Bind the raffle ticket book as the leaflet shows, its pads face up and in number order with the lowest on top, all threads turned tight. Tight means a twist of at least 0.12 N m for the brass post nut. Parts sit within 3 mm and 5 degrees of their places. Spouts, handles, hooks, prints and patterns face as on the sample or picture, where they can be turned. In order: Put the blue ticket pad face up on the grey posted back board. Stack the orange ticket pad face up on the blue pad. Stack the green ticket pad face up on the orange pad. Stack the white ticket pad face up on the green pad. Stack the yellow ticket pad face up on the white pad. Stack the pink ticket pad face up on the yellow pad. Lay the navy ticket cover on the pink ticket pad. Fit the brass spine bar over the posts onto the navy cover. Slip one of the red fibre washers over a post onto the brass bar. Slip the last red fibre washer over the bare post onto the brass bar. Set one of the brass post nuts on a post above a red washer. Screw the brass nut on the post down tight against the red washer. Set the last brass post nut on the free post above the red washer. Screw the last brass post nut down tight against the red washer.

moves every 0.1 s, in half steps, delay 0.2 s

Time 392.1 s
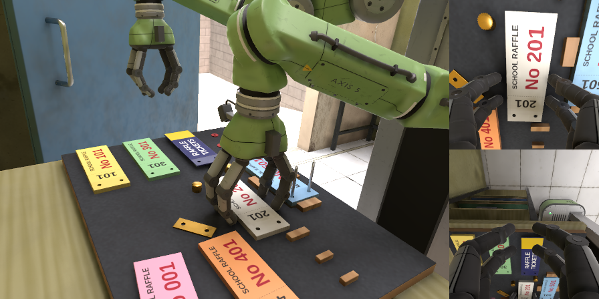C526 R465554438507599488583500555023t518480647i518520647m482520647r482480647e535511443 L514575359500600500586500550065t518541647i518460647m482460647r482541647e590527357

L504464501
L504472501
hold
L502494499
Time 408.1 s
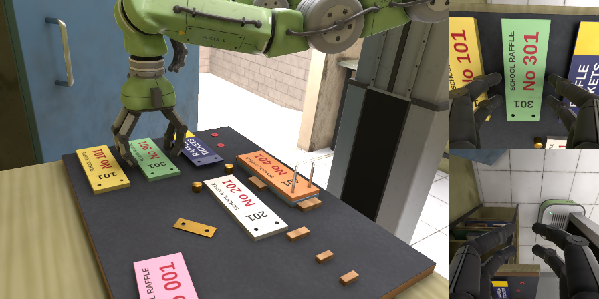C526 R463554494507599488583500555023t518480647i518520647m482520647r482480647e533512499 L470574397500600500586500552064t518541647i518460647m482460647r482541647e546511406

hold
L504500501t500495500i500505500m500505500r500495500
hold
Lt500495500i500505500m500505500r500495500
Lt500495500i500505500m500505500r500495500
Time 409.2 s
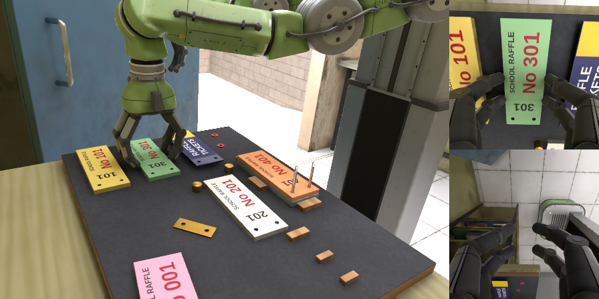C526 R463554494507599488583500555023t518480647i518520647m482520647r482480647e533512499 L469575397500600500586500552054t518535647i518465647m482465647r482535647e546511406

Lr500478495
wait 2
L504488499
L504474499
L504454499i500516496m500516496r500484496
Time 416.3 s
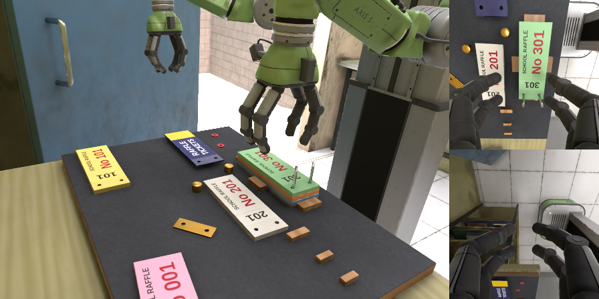C526 R463554494507599488583500555023t518480647i518520647m482520647r482480647e532512499 L525554376500600500586499551064t518540647i518460647m482460647r482540647e594514406

L459536439e455506465
L474550462
L491546482
L501530496
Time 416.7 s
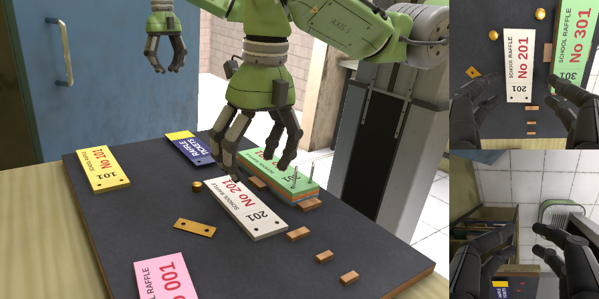C526 R462554494507599488583500555023t518480647i518520647m482520647r482480647e532513499 L515560362501600501587499549064t518540647i518460647m482460647r482540647e581513398

L502514501
hold
hold
L502500499
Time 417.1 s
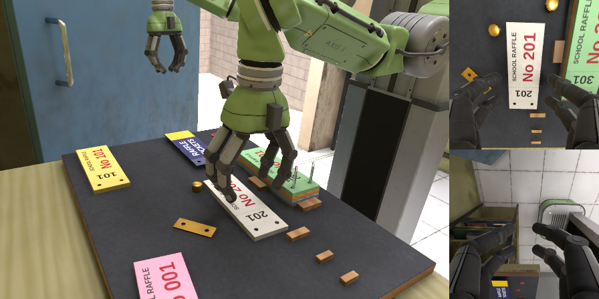C526 R463554494507599488583500555023t518480647i518520647m482520647r482480647e533513499 L514566361500600500587500549064t518540647i518460647m482460647r482540647e580517397

L502502499
L502510501
L502518501
L502528501
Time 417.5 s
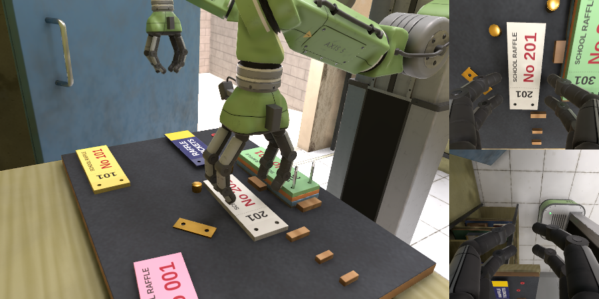C526 R463554494507599488583500555023t518480647i518520647m482520647r482480647e532513499 L514566360500600500587500549064t518540647i518460647m482460647r482540647e580517397

L502532501
L502528501
L502522501
hold
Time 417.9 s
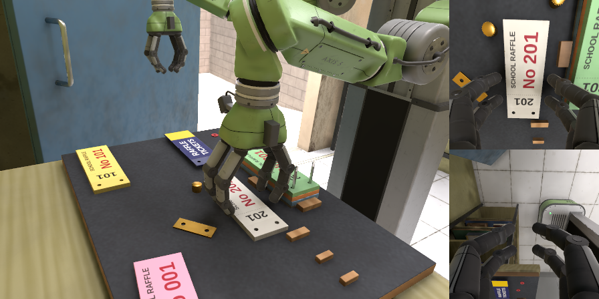C526 R463554494507599488583500555023t518480647i518520647m482520647r482480647e532513499 L514572361500600500587500549064t518540647i518460647m482460647r482540647e581520398

hold
hold
L502500499t500497500i500503500m500503500r500497500
L502500499t500495500i500505500m500505500r500495500
Lt500495500
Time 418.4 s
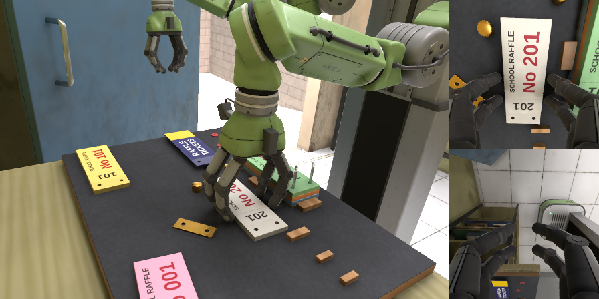C526 R463554494507599488583500555023t518480647i518520647m482520647r482480647e532513499 L514575361500600500587500549064t518540647i518460647m482460647r482540647e581521398

Lt500495500i500505500m500505500r500495500
Lt501500500i500501500m500505500r500499500
Lt500496499i500506499m500506499r500494499
Lt500490498i500515497m500514497r500486497
Lt500484496i500523494m500522494r500477494
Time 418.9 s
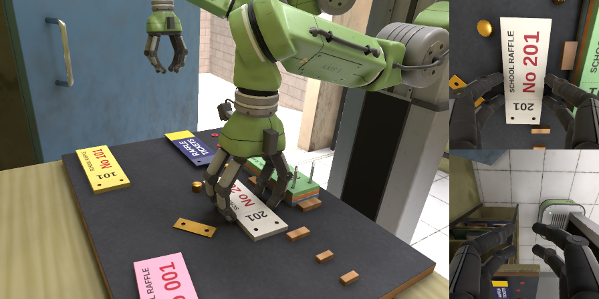C526 R463554494507599488583500555023t518480647i518520647m482520647r482480647e532513499 L514575361500600500587500549056t518536647i518463647m482464647r482536647e581521398

Lt500484496i500523494m500523494r500476494
Li500522495m500522495
Lt500489498i500516497m500516497r500483497
Lt500494500i500509499m500509499r500490499
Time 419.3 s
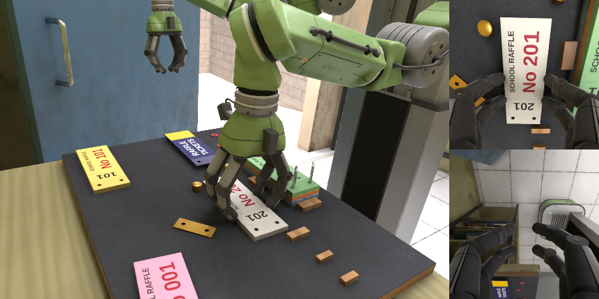C526 R463554494507599488583500555023t518480647i518520647m482520647r482480647e532513499 L514575361500600500587500549052t519534646i518466646m482466646r482534646e581521398

Lt500500501i500502500m500502500r500496500
L504504501i500504499m500504499r500494499
L504496501t500499500i500505499m500506499r500493499
L504482501t500498499i500507498m500507498r500491498
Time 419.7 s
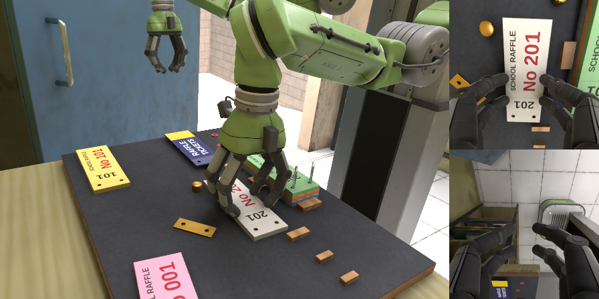C526 R463554494507599488583500555023t518480647i518520647m482520647r482480647e532513499 L513574361499600500587501549041t519528645i518471646m482470646r482531646e581521398

L502454501t500497499i500508498m500508498r500490498
L503428503t500496499i500509498m500510498r500488497
L512412513t500495499i500511498m500511498r500487497
L523412529t500494499i500512497m500512497r500485496
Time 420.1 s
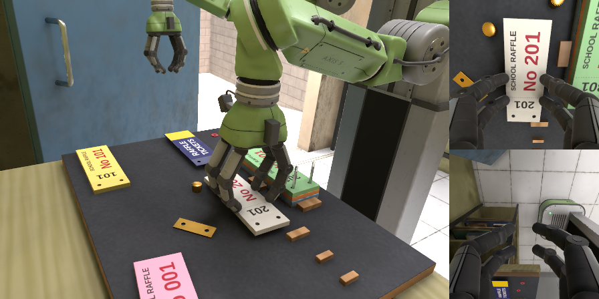C526 R462554494508599488583500555023t518480647i518520647m482520647r482480647e532513499 L514569361500600500587500549041t519529645i518471645m482471646r482531646e581519398

R502498501 L540442553500498500500t500493499i500514497m500514497r500484496
L557476573501496498500t500492498i500515496m500515496r500482495
L560496576501496498500t500491498i500516496m500516496r500481495
L552502566m500516495
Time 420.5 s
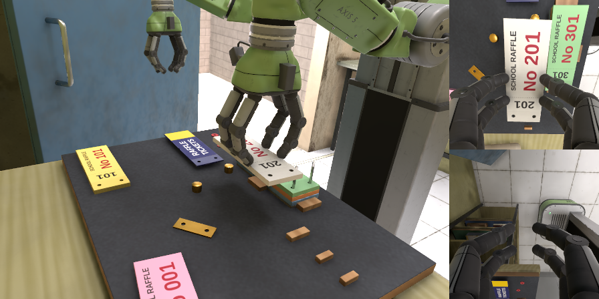C526 R463554494508599488583500555023t518480647i518520647m482520647r482480647e532513499 L518553367499600500587501549041t519529646i518471646m482471646r482531646e585513401

L535510542
L517514522t500491497e520502511
L507512508
hold
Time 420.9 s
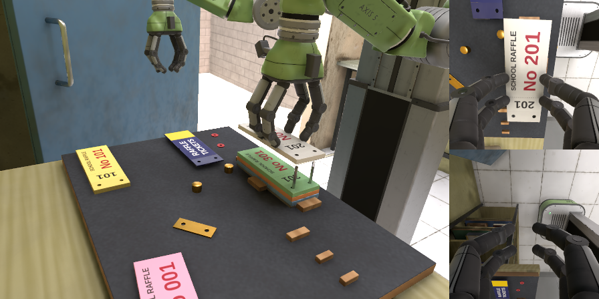C526 R463554495507599488583500555023t518480647i518520647m482520647r482480647e532513499 L529553380499600499586501551041t519528646i518471646m482471646r482531646e597515408

hold
L504498501500498500500
hold
hold
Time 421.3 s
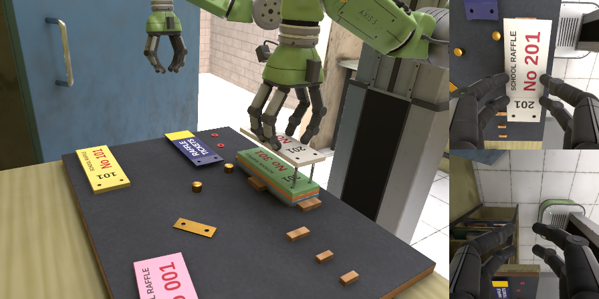C526 R462554494507599488583500555023t518480647i518520647m482520647r482480647e532512499 L529555381500600500586500551041t519528646i518471646m482471646r482531646e598515409

L500502500
L498506499
L500508500
L502510499501498502500
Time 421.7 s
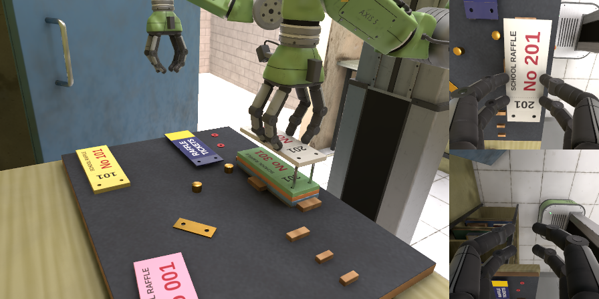C526 R463554494507599488583500555023t518480647i518520647m482520647r482480647e532512499 L529555381500600500586500552041t519528646i518471646m482471646r482531646e598515409

L504516499
L504520499
L502530501
L502538499
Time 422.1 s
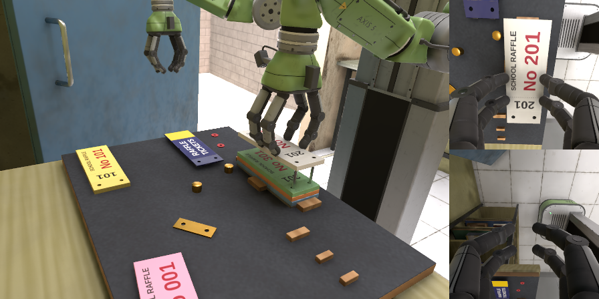C526 R463554494507599488583500555023t518480647i518520647m482520647r482480647e532512499 L529558381499600500585500553041t519528646i518471646m482471646r482531646e598517409

L502534501
L502524501
hold
L502502499
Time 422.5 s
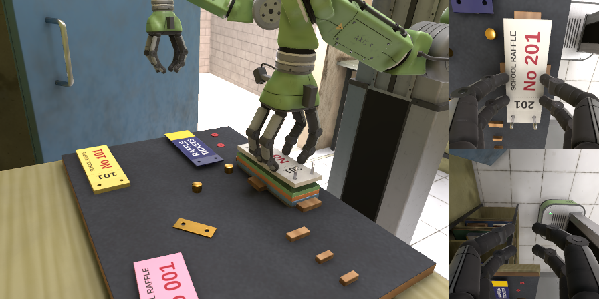C526 R463554494507599488583500555023t518480647i518520647m482520647r482480647e532512499 L529565381500600500585500553041t519528645i518471646m482471646r482531646e599521409

hold
hold
Lr500482495
Lt500495499i500510497m500510497r500487497
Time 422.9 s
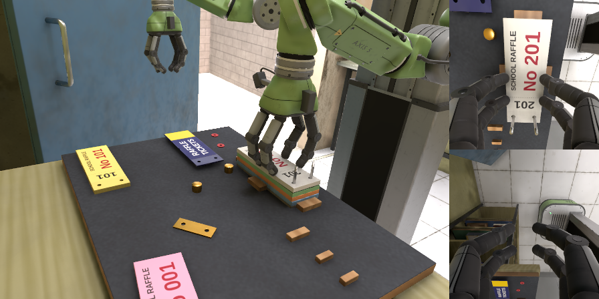C526 R463554494507599488583500555023t518480647i518520647m482520647r482480647e532512499 L529566381499600500585500553041t519529645i518471646m482471646r482531646e599522409

Lt500503501i500499500m500500499r500498500
Lt500508501i500492500m500493500r500505500
Lt500509501i500491501m500491501r500507500
Lt500509501i500491501r500508501
Li500496501m500496501r500507501
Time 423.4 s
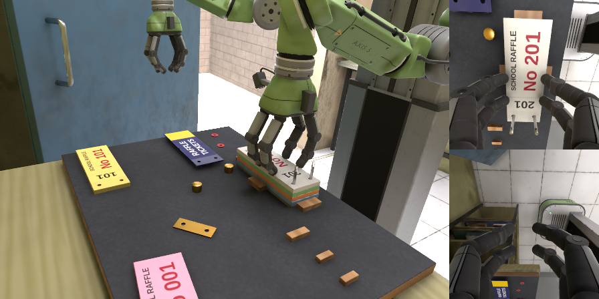C526 R463554494507599488583500555023t518480647i518520647m482520647r482480647e532512499 L529566381500600500585500553048t519532646i518468646m482469646r482532646e599522409

Lt500501500i500499500r500502500
L502498501t500502500i500497500m500497500r500502500
L502488501
L502476499
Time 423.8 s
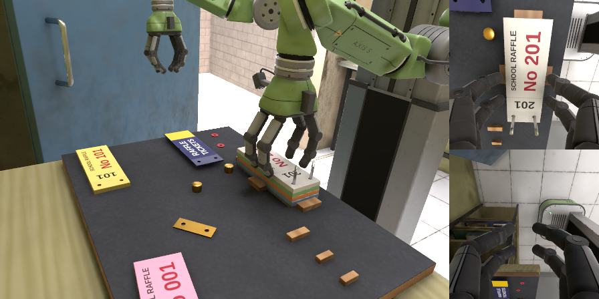C526 R463554494507599488583500555023t518480647i518520647m482520647r482480647e532512499 L529567381499600500585500553060t519539647i518462647m482463647r482539647e599522409

L502460499
L502450499
L502456501499500498500
L504470501
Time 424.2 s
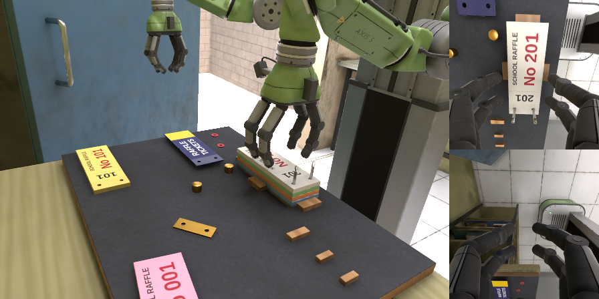C526 R463554494507599488583500555023t518480647i518520647m482520647r482480647e532512499 L529560381499600500585501553064t519540647i518460647m482460647r482540647e598520409

L502486499
L502496499
hold
hold
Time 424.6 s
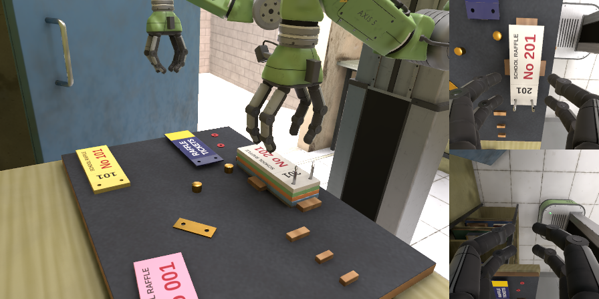C526 R463554494507599488583500555023t518480647i518520647m482520647r482480647e532512499 L529555381500600500585500552064t519540647i518460647m482460647r482540647e597516409

B503496500
B510486500
B519474500
B525466500
B525465500
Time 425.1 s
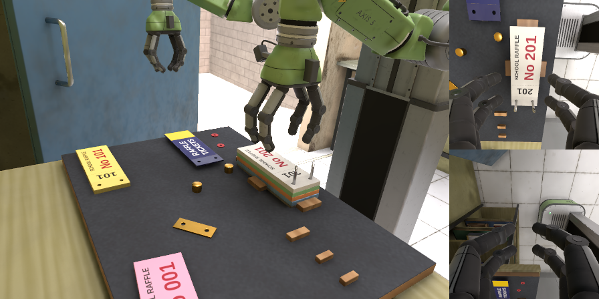C526 R461553495507599489583501555023t518480647i518520647m482520647r482480647e530513500 L528555382500600500585500552064t519540647i518460647m482460647r482540647e595516410

B520472500
B510486500
hold
hold
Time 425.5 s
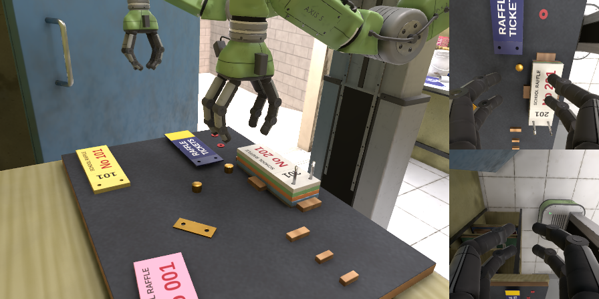C526 R442556503508599488583500555023t518480647i518520647m482520647r482480647e514513507 L509555390501600500585499552064t519540647i518460647m482460647r482540647e579516416

hold
hold
hold
hold
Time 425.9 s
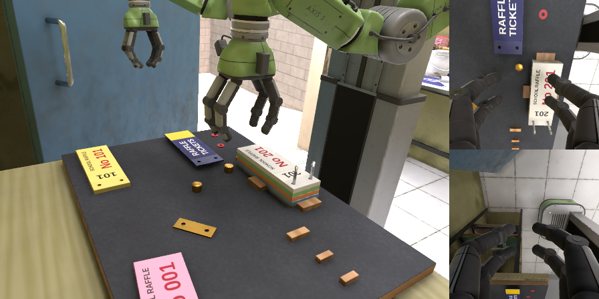C526 R446553502507599489583501555023t518480647i518520647m482520647r482480647e515512507 L512555389499600500585500553064t519540647i518460647m482460647r482540647e579516417

hold
hold
hold
L501494496
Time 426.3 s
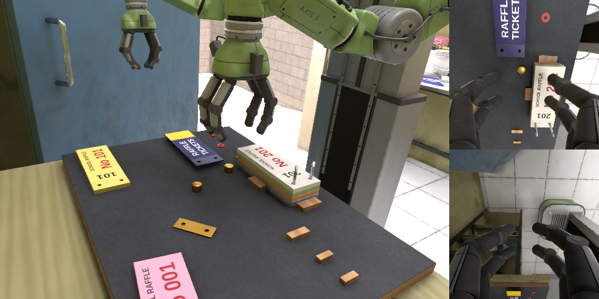C526 R443555503508599488583500555023t518480647i518520647m482520647r482480647e513512508 L509555390501600500585500552064t519540647i518460647m482460647r482540647e578516417

L484490496
L455492496
R496502501 L430498495
L411498495500502500500e425484478
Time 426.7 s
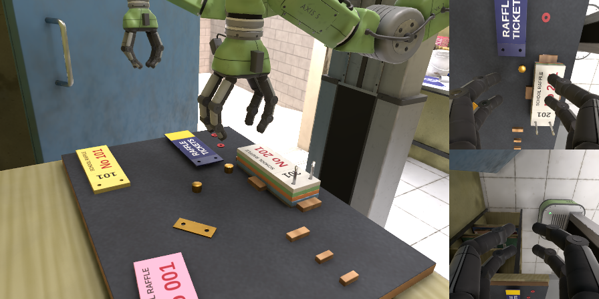C526 R444554503507599488583500555023t518480647i518520647m482520647r482480647e514512508 L509554389500600500585500552064t519540647i518460647m482460647r482540647e576515416

L402498493e416478476
L399496490
L397496490499502504500
L395496491
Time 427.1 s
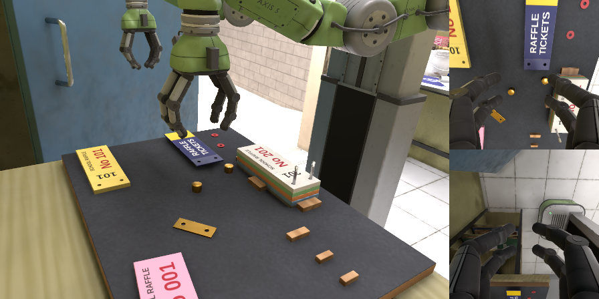C526 R443554503507599488583500555023t518480647i518520647m482520647r482480647e513512508 L490554388501600500586499552064t519540647i518460647m482460647r482540647e560512412

L395500491
L397506490499502504500
L404518490
L429536493
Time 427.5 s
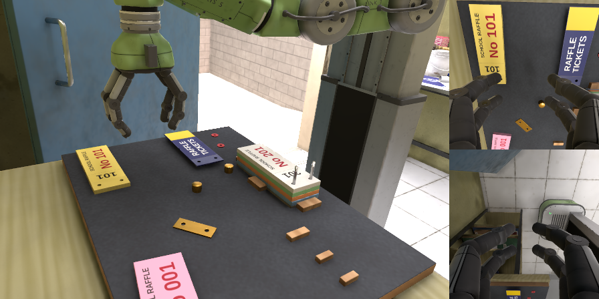C526 R444554503507599488583500555023t518480647i518520647m482520647r482480647e514512508 L467554386501600500586499551064t519540647i518460647m482460647r482540647e540507407

L457550496
L483546499
L498530499
L504516501
